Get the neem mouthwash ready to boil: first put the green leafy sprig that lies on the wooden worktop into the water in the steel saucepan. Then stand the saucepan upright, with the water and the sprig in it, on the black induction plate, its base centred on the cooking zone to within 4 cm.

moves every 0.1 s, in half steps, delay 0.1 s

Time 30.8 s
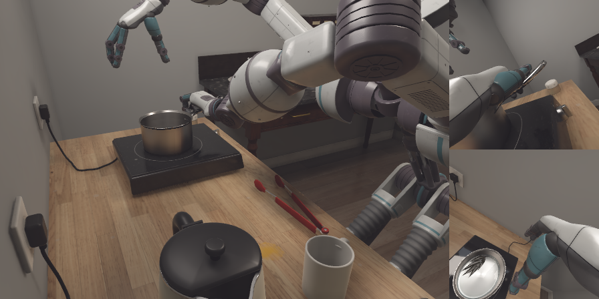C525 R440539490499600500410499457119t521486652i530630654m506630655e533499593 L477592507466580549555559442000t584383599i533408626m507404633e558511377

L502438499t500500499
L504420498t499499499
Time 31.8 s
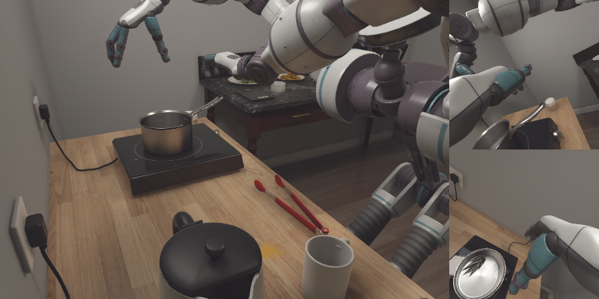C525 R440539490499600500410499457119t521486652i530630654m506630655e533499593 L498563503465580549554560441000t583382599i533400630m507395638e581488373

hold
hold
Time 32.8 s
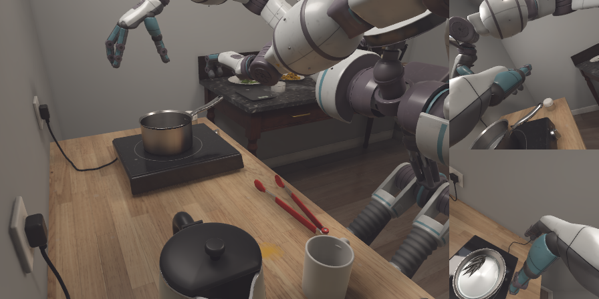C525 R440539490499600500410499457119t521486652i530630654m506630655e533499593 L499563503466580550554560441000t583382599i533400630m507395638e582488370

hold
hold
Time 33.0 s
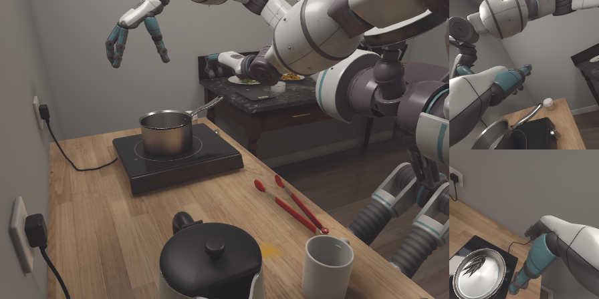C525 R440539490499600500410499457119t521486652i530630654m506630655e533499593 L499563503466580550554560441000t583382599i533400630m507395638e582488370

hold
hold
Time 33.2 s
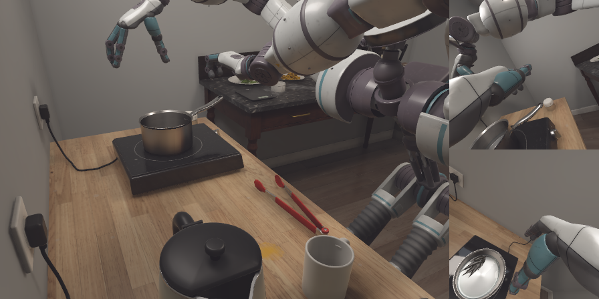C525 R440539490499600500410499457119t521486652i530630654m506630655e533499593 L499563503466580550554560441000t583382599i533400630m507395638e582488370

hold
hold
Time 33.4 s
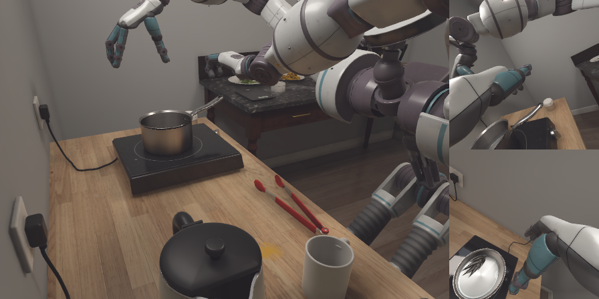C525 R440539490499600500410499457119t521486652i530630654m506630655e533499593 L499563503466580550554560441000t583382599i533400630m507395638e582488370

hold
hold
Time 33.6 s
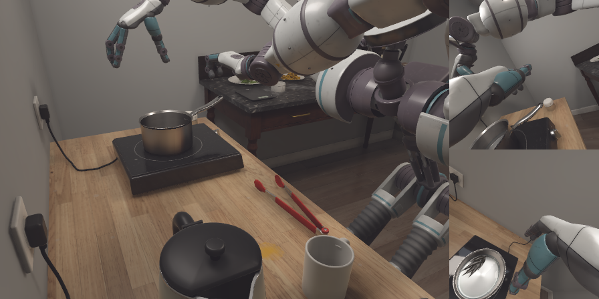C525 R440539490499600500410499457119t521486652i530630654m506630655e533499593 L499563503466580550554560441000t583382599i533400630m507395638e582488370

done
